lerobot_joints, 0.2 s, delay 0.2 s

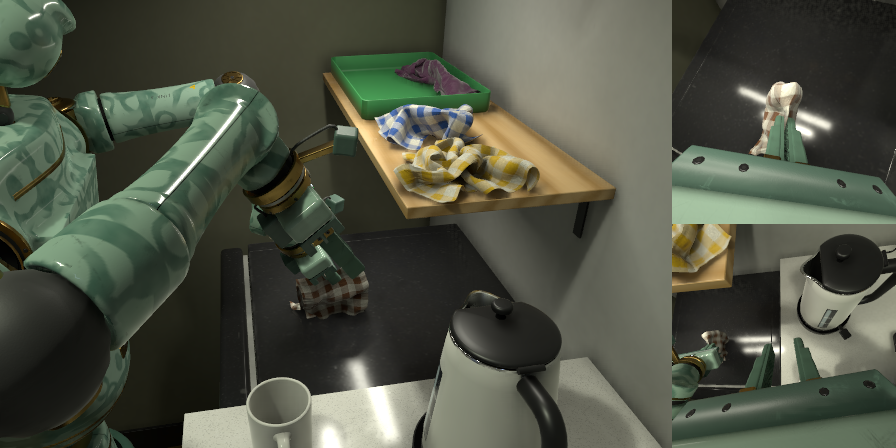R joints 135 58 -104 127 -120 91 35, 474 -219 321, 56 8 -83, 14 -99 0, 28. L joints 105 11 -113 101 97 -105 -45, 514 68 100, 48 30 -82, 18 -95 -24, 3. Torso joints 323. Base. Camera 348 -768 679, 18 86 -48, 98 -21 -1
{"right_j1.pos": 135.1, "right_j2.pos": 57.6, "right_j3.pos": -103.7, "right_j4.pos": 126.5, "right_j5.pos": -120.1, "right_j6.pos": 90.6, "right_j7.pos": 35.5, "right_grip.pos": 25, "left_j1.pos": 104.9, "left_j2.pos": 10.5, "left_j3.pos": -113.1, "left_j4.pos": 101.2, "left_j5.pos": 97.1, "left_j6.pos": -105.2, "left_j7.pos": -44.8, "left_grip.pos": 2, "t1.pos": 323.3, "forward.pos": 0.0, "left.pos": 0.0, "turn_left.pos": 0.0}

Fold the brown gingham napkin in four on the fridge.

{"right_j1.pos": 135.1, "right_j2.pos": 57.7, "right_j3.pos": -103.6, "right_j4.pos": 126.5, "right_j5.pos": -120.0, "right_j6.pos": 90.5, "right_j7.pos": 35.5, "right_grip.pos": 25, "left_j1.pos": 101.1, "left_j2.pos": 0.0, "left_j3.pos": -115.8, "left_j4.pos": 89.5, "left_j5.pos": 100.1, "left_j6.pos": -108.0, "left_j7.pos": -42.5, "left_grip.pos": 2, "t1.pos": 323.3, "forward.pos": 0.2, "left.pos": 0.0, "turn_left.pos": 0.0}
